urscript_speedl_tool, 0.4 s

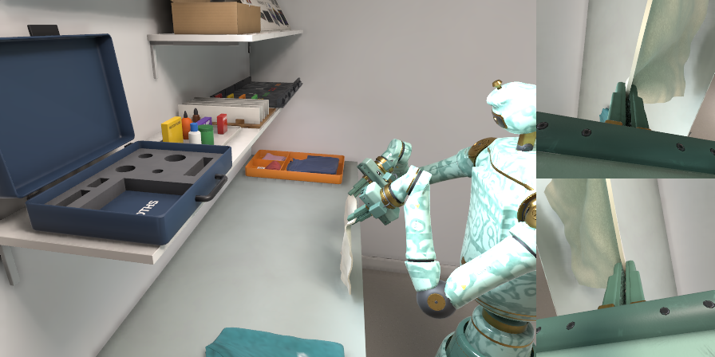R 288 531 1151, -73 64 -24, -68 -72 14, 4. L 247 523 960, -63 69 35, 69 71 -16, 3. Base. Camera 1606, 0 38 92, 100 0 0

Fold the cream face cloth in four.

speedl(in_tool([0.000, 0.000, 0.000, 0.00, 0.00, 0.00]), a=5) # right
rq_move(242) # right
speedl(in_tool([0.000, 0.000, 0.000, 0.00, 0.00, 0.00]), a=5) # left
rq_move(248) # left
set_base([-0.113, -0.132, 0.000])
